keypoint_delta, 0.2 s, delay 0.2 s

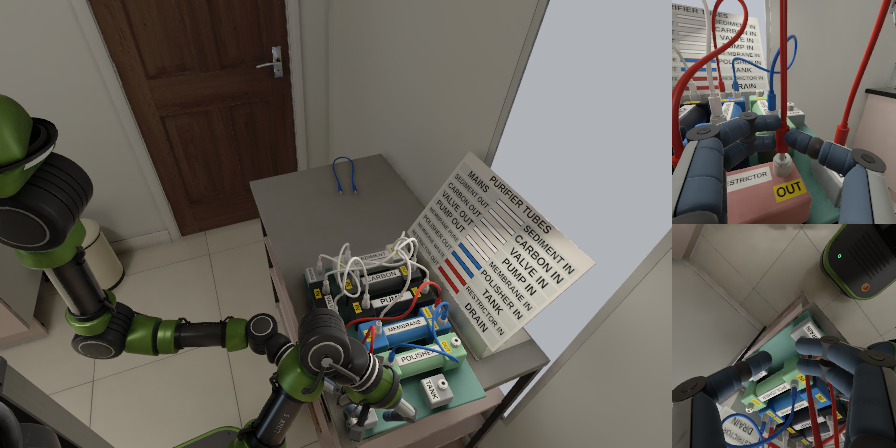R 78 726 253, 12 99 -2, -94 12 31, 23, tips 0 -21 130, 12 19 131, -12 19 131. L 55 810 385, 100 -3 -3, -3 7 -100, 4, tips 0 9 125, 12 -11 131, -12 -12 131. Base. Camera 1757, 1 70 72, 100 -1 0

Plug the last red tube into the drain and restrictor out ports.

R500500500496500502504499499t500500500i500500500m500500501 L500497500499493504499494495t500481486i500519487m500520486 B500500500
